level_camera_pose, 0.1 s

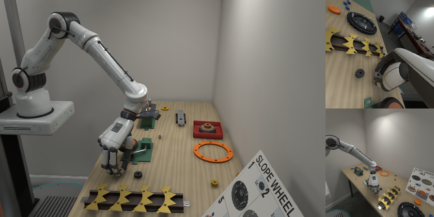R -158 557 787, 1 100 0, -58 0 -81, 20, tips 22 46 176, 34 88 178, 9 87 177, -14 57 86, -30 57 78. Base. Camera 1403, 0 36 93, 100 -1 0
R461639447501600500442500419020t500500500i500500500m500500500r500500500l500500500 B500500500

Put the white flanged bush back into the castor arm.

R461638447501600500442500419005t500505498i500497499m500497499r500501496l500501497
